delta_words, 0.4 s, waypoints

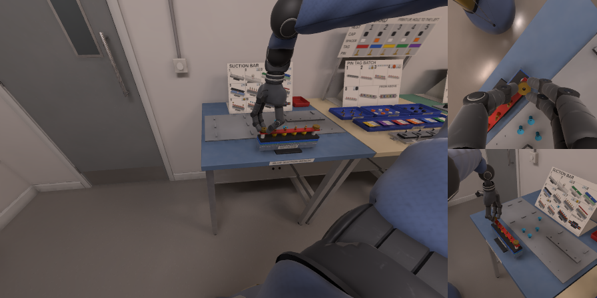R 170 323 542, 0 100 0, -68 0 74, 15, tips 0 -19 176, 15 18 178, -15 18 178. Base. Camera 429, 0 63 78, 100 0 0

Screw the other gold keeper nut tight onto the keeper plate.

R left 1 up 1 cw 34 close 1t500499500i500501500m500501500 B500500500
